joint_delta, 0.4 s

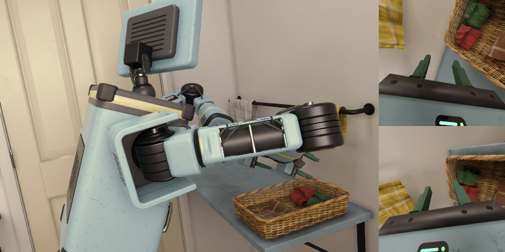R joints 119 31 -111 114 29 -73 9, 592 -118 989, 83 0 -56, -56 -5 -83, 51. L joints 127 16 -121 117 30 -80 32, 551 52 989, 86 -1 -51, -50 -5 -86, 52. Torso joints 445. Base. Camera -113 -889 1352, 35 92 -17, 92 -37 -13

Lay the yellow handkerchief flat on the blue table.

R462480480495306428604503 L493500439479331475523500 T499 B500500500
